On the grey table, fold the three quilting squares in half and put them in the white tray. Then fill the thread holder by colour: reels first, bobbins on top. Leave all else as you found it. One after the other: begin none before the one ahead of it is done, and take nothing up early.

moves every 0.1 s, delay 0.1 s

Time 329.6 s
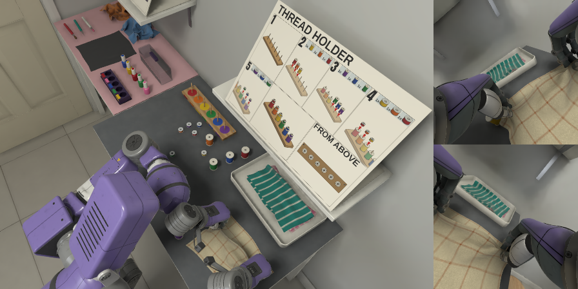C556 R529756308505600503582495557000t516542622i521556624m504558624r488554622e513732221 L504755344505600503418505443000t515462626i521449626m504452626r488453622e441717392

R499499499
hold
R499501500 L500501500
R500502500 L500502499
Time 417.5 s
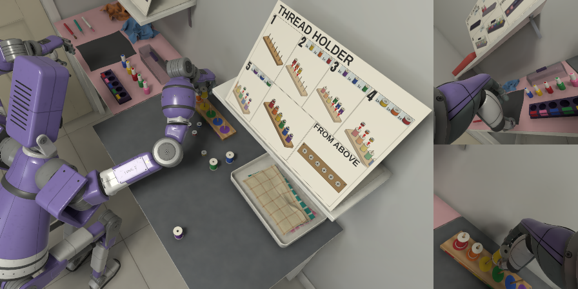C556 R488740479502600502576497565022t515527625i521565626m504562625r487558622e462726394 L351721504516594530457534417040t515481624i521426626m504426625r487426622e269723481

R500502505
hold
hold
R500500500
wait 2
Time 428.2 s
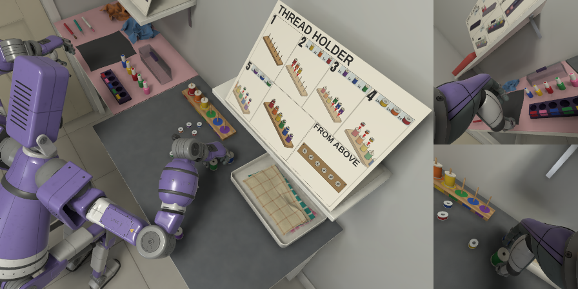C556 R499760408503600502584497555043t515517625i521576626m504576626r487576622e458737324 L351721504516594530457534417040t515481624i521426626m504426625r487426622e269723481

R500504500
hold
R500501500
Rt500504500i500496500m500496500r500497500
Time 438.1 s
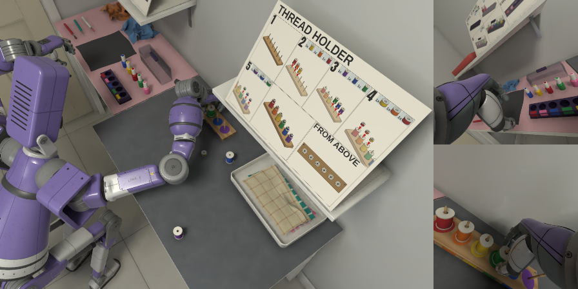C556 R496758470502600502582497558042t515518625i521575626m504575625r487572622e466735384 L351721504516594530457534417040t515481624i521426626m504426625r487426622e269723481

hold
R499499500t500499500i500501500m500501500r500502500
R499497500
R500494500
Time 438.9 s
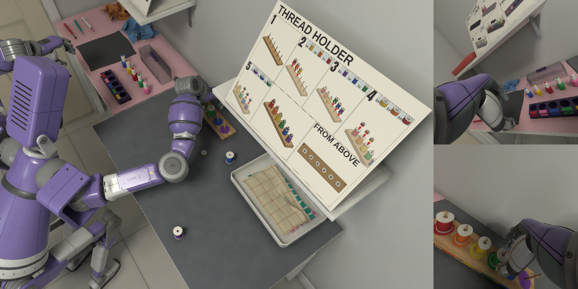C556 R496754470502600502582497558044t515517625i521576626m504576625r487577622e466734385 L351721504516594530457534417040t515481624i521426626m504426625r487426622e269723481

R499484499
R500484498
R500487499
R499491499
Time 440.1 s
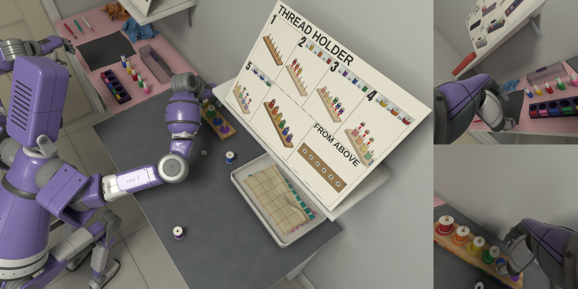C556 R494746464502600502582497557044t515517625i521576626m504576625r487577622e466730382 L351721504516594530457534417040t515481624i521426626m504426625r487426622e269723481

R499499474
R503500471
R507501469
R512502465500501500500
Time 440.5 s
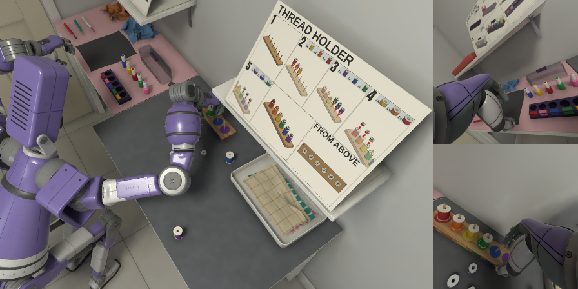C556 R494746453502600502582497558044t515517625i521576626m504576625r487577622e468732371 L351721504516594530457534417040t515481624i521426626m504426625r487426622e269723481

R515503462
R517504462500501500500
R518504465
R518505468500501500500
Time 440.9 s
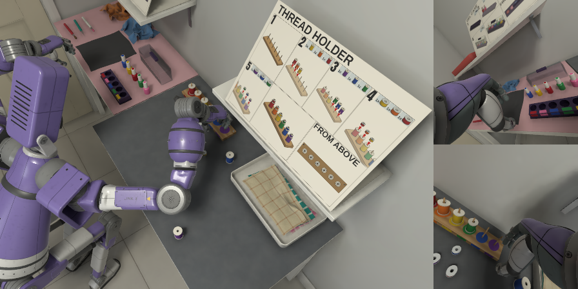C556 R500747437503600502583496556044t515517625i521576626m504576625r487577622e469734357 L351721504516594530457534417040t515481624i521426626m504426625r487426622e269724481

R517505471
R518506472500501500500
R517507474
R515507478500501500500
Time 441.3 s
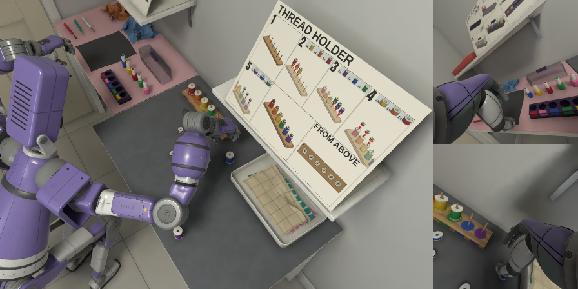C556 R508749424503600502583496555044t515517625i521576626m504576625r487577622e467736346 L351721504516594530457534417040t515481624i521426626m504426625r487426622e269724481

R512507481
R509507486
R507508489
R505507493
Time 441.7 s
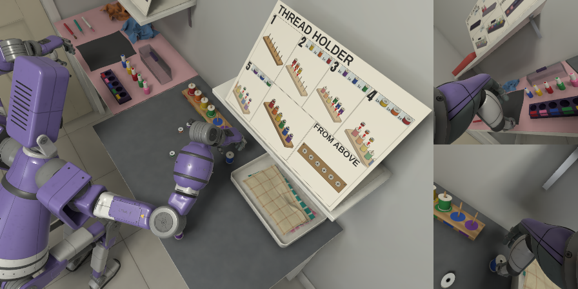C556 R513752417503600502584496555044t515517625i521576626m504576625r487577622e465737340 L351721504516594530457534417040t515481624i521426626m504426625r487426622e269723481

R503506495
hold
R501501499
hold
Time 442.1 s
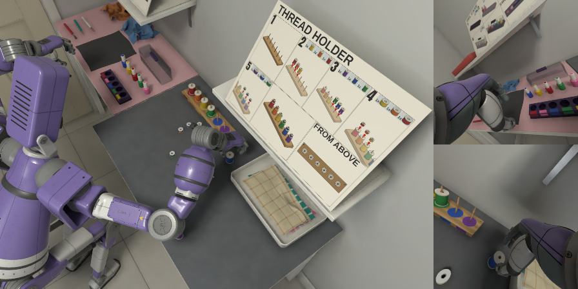C556 R514754415503600502584496555044t515517625i521576626m504576625r487577622e465737337 L351721504516594530457534417040t515481624i521426626m504426625r487426622e269723481

hold
R500503500
R500506500
R500508500
R500509500
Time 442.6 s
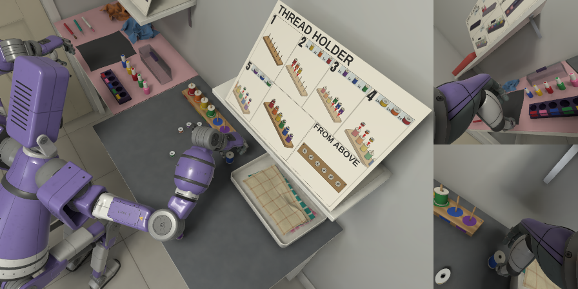C556 R514756415503600502584496555044t515517625i521576626m504576625r487577622e464737337 L351721504516594530457534417040t515481624i521426626m504426625r487426622e269723481

R500510500
R500510500
R501509500
R501508500
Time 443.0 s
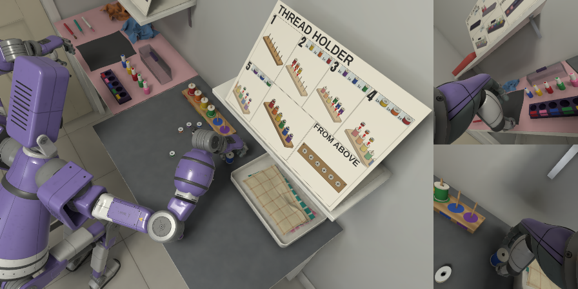C556 R514760415503600502584496555044t515517625i521576626m504576625r487577622e464738336 L351721504516594530457534417040t515481624i521426626m504426625r487426622e269723481

R500506500
R500504500
R500502500
hold
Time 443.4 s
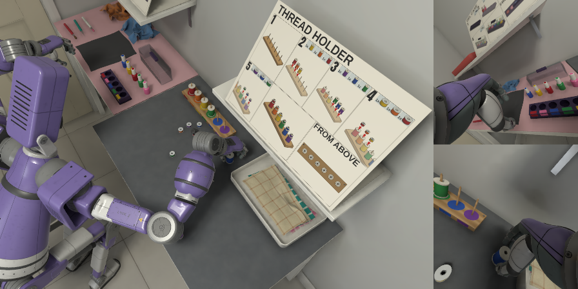C556 R514762415503600502584496555044t515517625i521576626m504576625r487577622e464738335 L351721504516594530457534417040t515481624i521426626m504426625r487426622e269723481

Rt500504500i500497500m500497500r500496500
Rt500506500i500494500m500495500r500494500
Rr500494500
Rt500505500i500494500m500495500r500494500
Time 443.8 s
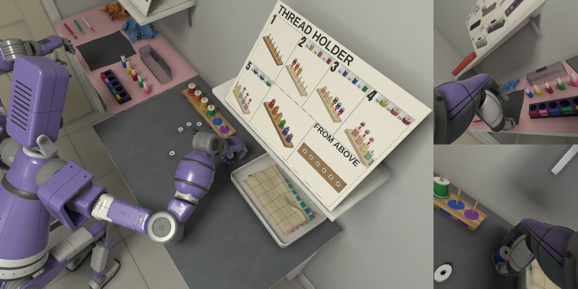C556 R514762415503600502584496555038t515520625i521573626m504574625r487573622e464738335 L351721504516594530457534417040t515481624i521426626m504426625r487426622e269723481

Rt500505500i500494500m500495500r500494500
Ri500494500m500495500r500494500
Rt500505500i500494500m500495500r500494500
Rt500500499i500499500m500495500r500494500
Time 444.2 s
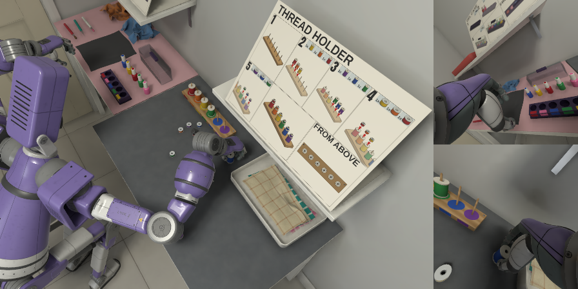C556 R514762415503600502584496555026t515526625i521566626m504567625r487566622e464738335 L351721504516594530457534417040t515481624i521426626m504426625r487426622e269723481

Rm500495500r500494499
Rm500495500r500494499
Rt500503500i499497499m501500500r500498500
Rt501508499i499494499
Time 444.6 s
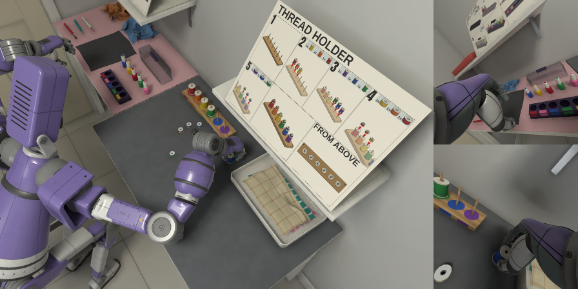C556 R514762415503600502584496555024t515524624i522566626m504562625r487558621e464738335 L351721504516594530457534417040t515481624i521426626m504426625r487426622e269723481

Rt500507499i500495499m500501499
Rt500507499m500499499
Rt500507498i500494498m500498499
Rt501508498
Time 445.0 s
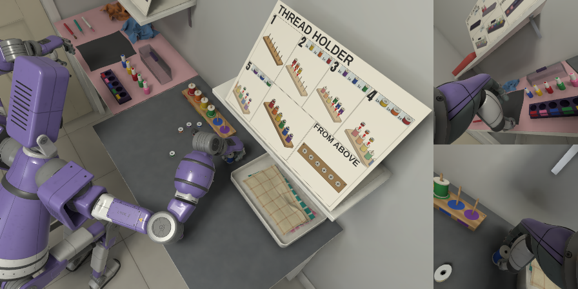C556 R514762415503600502584496555023t515526624i521565626m504563625r487558622e464738335 L351721504516594530457534417040t515481624i521426626m504426625r487426622e269723481

hold
hold
R500498500
R500495500
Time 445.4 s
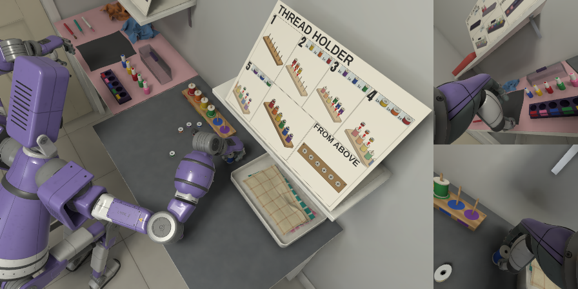C556 R514762415503600502584496555022t515527624i521565625m504563625r487558622e464738335 L351721504516594530457534417040t515481624i521426626m504426625r487426622e269723481

R500492500
R500490500
R499488502
R498486503
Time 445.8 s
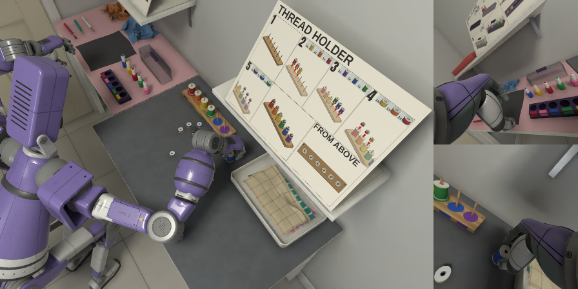C556 R514760415503600502584496555022t515527624i521565625m504563625r487558622e464738336 L351721504516594530457534417040t515481624i521426626m504426625r487426622e269723481

R495484505e504494508
R493483507
R492482510
R491484512
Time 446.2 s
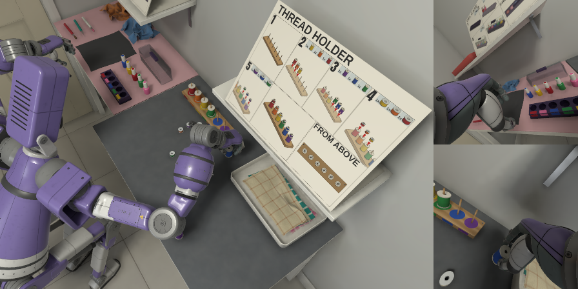C556 R512753417503600502584496555022t515527624i521565625m504563625r487558622e465736339 L351721504516594530457534417040t515481624i521426626m504426625r487426622e269723481

R488485516499501500500
R485484521499502500500
R482484528500503500500
R481486532500504500500
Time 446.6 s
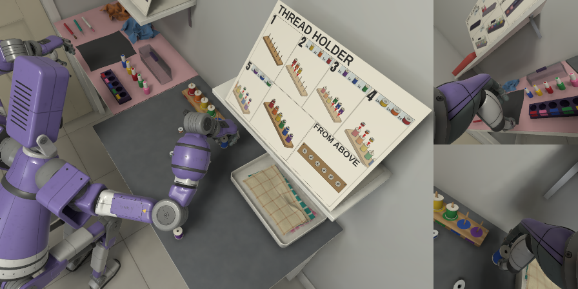C556 R508747423503600502584497554022t515527624i521565625m504563625r487558622e467734346 L351721504516594530457534417040t515481624i521426626m504426625r487426622e269723481

R481489534500504500500t502508499
R484492533500503500500
R489495532500503500500
R494497531e499491527
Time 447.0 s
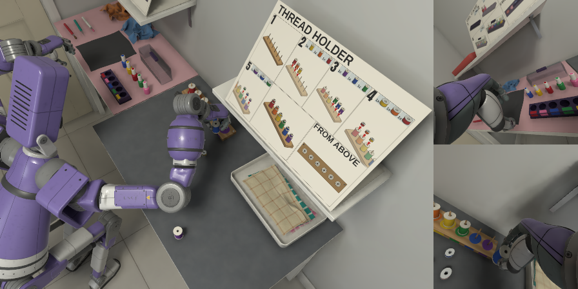C556 R500741438503600502587497549022t515527624i521565626m504563625r487558622e469732360 L351721504516594530457534417040t515481624i521426626m504426625r487426622e269723481

R499499530500502500500e498492526
R503499530
R505500528500501499500
R506499523501501499500
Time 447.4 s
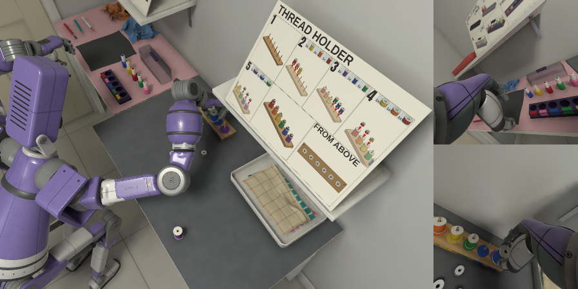C556 R499740450503600501589497546022t515527624i521565626m504563625r487558622e468729372 L351721504516594530457534417040t515481624i521426626m504426625r487426622e269723481

R506500517
R506502513
R505503509500500500500
R504503506
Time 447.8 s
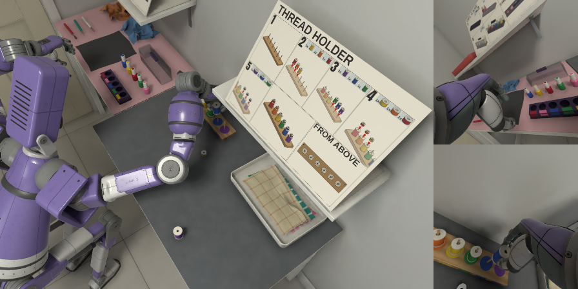C556 R501740459503600502589496546022t515527624i521565626m504563625r487558622e466728380 L351721504516594531457534417040t515481624i521426626m504426625r487426622e269723481

R502502504
hold
hold
hold
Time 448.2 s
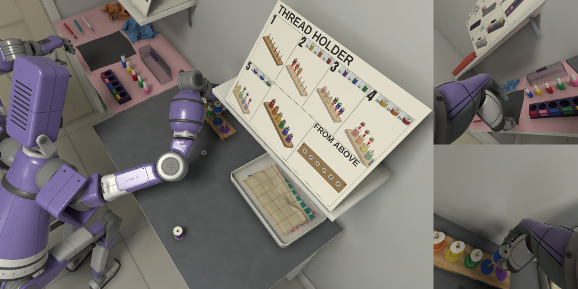C556 R502741460503600502589496546022t515527624i521565626m504563625r487558622e466728382 L351721504516594530457534417040t515481624i521426626m504426625r487426622e269723481

hold
R500501499
R500502499500500501500
R500503499
R500503500
R500504500
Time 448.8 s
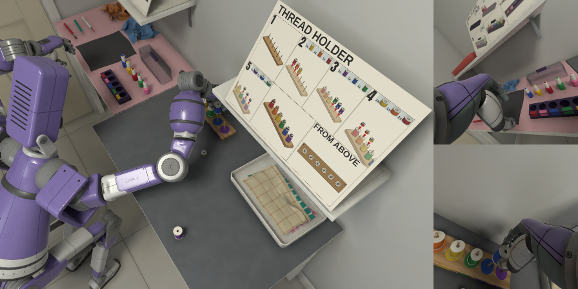C556 R502742460502600502589497545022t515527624i521565626m504563625r487558622e466728382 L351721504516594530457534417040t515481624i521426626m504426625r487426622e269723481

R500504500
R500504500
R500504500
R500505500
